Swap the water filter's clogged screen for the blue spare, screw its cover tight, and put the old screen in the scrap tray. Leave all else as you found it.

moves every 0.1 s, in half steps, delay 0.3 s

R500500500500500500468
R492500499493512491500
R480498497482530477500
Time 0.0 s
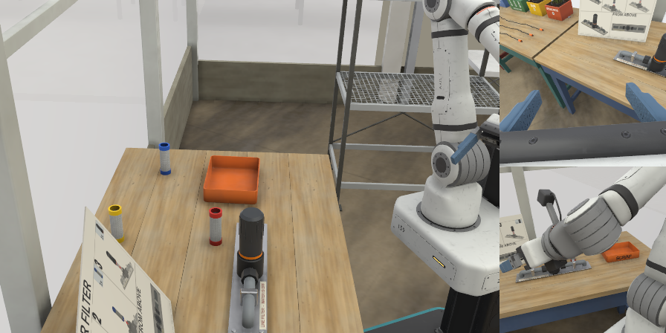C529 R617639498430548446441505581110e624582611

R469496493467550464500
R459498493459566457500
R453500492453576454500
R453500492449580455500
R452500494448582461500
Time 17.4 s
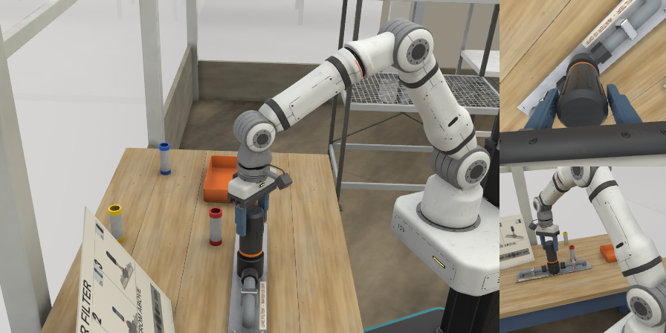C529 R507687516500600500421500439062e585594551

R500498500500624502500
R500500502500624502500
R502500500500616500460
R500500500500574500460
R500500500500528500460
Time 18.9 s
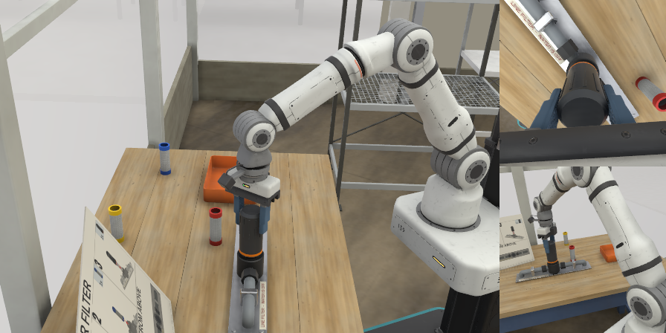C529 R507687516500600500406500535052e585594551

R502498500500376498500
R500498500500376498500
R500498500500376498500
R500498500500376498500
R500498498500376498500
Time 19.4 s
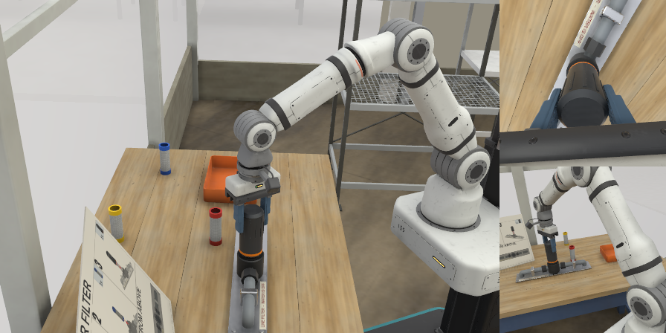C529 R507687516499600500428500431052e586593552

R500498498500376498500
R500498498500376498500
R500498498500376498500
R500498498500374498500
R500498498500374498500
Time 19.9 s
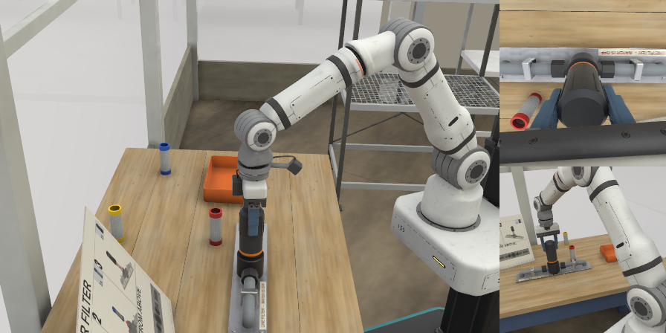C529 R507687516499600500530500405052e586593552

R500498498500376498500
R500498498500376498500
R500498498500376498500
R500498498500376498500
R502498498500376498500
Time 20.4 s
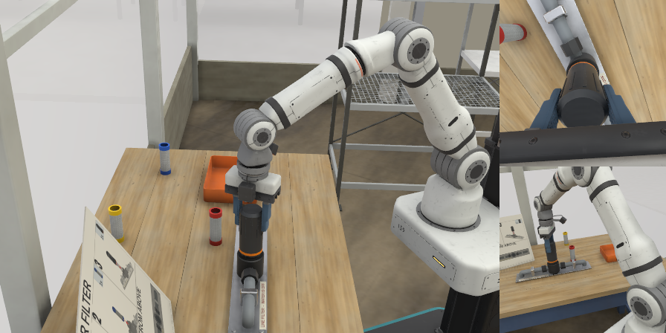C529 R507686517500600499599500485052e586593552

R502498498500376498500
R502496498500376498500
R502496498500376500500
R502494498500376500500
R502494498500384500500
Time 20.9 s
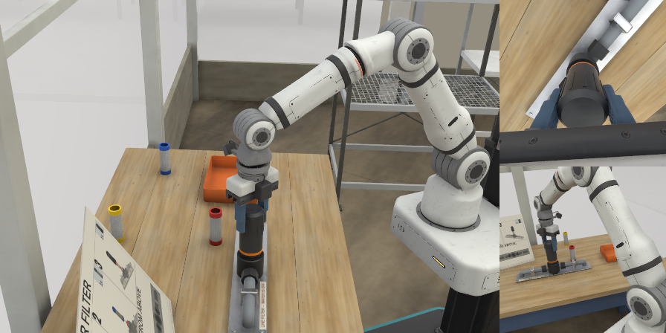C529 R507686517500600499557501582052e586593552

R502494498500426500500
R502494498500470500500
hold
hold
R502496498500502500510
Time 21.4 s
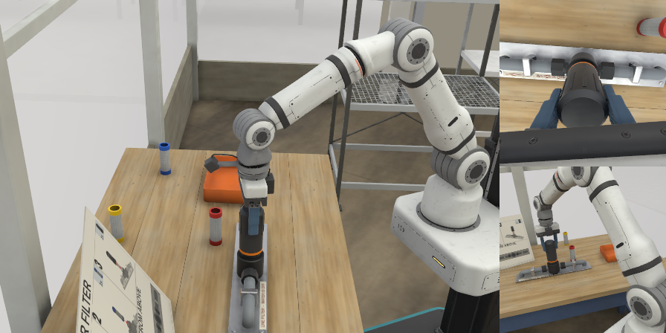C529 R507686516500600500483500599052e586593552

R502498498500508500509
R502498498502542500500
R500500500502582500500
R500500500500604500500
R500500500500606500500
R502498500500606500500
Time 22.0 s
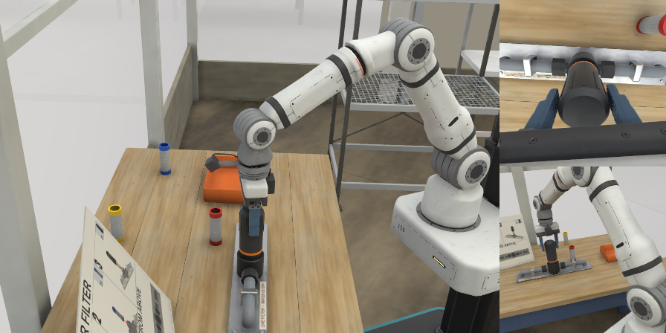C529 R507686516500600500502500600061e586593551

R500500500500606500500
R500500500500606500500
R500500502500606500500
R500500500502606500500
R500498500502600500460
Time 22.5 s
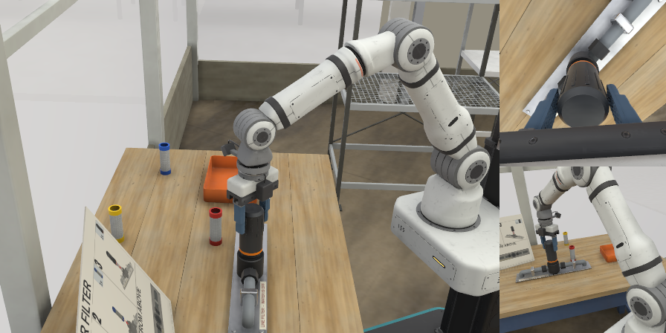C529 R507686516500600500583500556061e586593552

R500500500500564500460
R500500500500526500460
R502498500500504500460
R502498500500500500490
R502498500500500500490
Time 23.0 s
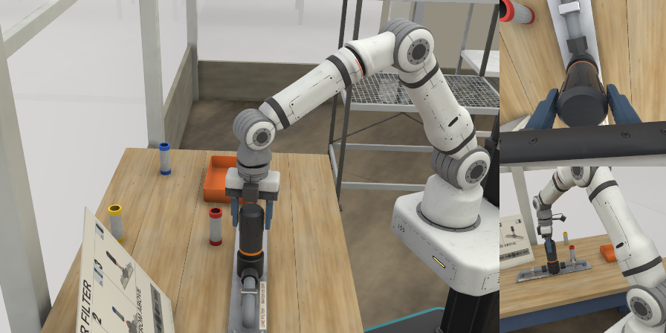C529 R507686516500600500599500483053e586593552

R502498500500492500490
R502498500500456500500
R502498500500418500500
R502498500500398500500
R502498500500394498500
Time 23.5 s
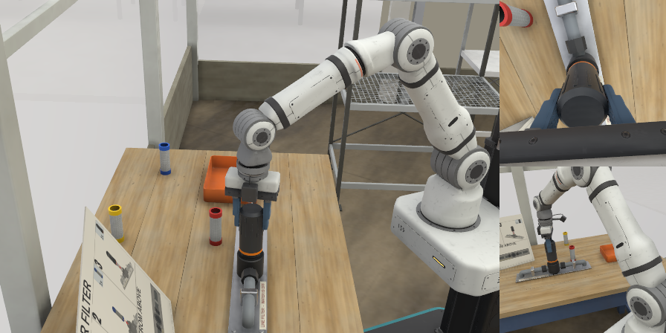C529 R507686516500600500599500487052e586593552

R500498500500394498500
R500498500500394498500
R500498500500394498500
R500496500500392498500
R500494500500392498500
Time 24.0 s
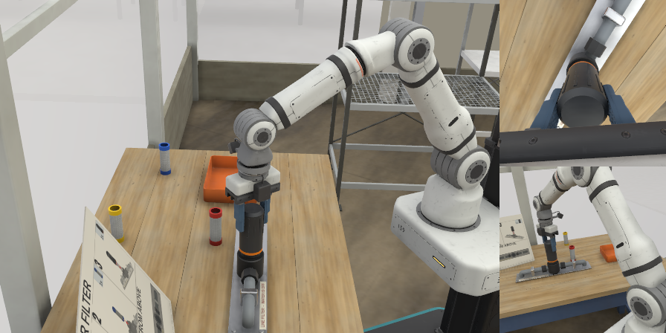C529 R507686516499600500571500570052e586593552

R500492498500400498500
R500492498500436498500
R500498500
hold
hold
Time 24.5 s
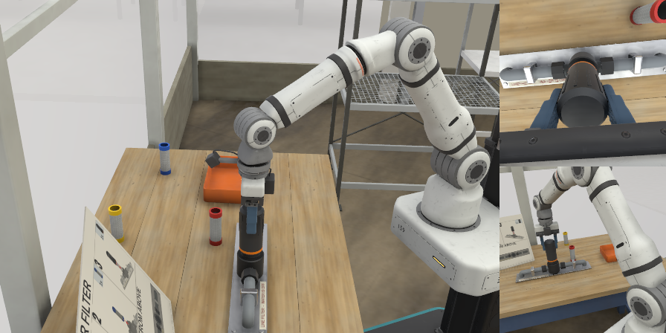C529 R507685516500600500487500599052e586593552

R500468500
R500436500
R500402500
R506390499
R532398493500498500500
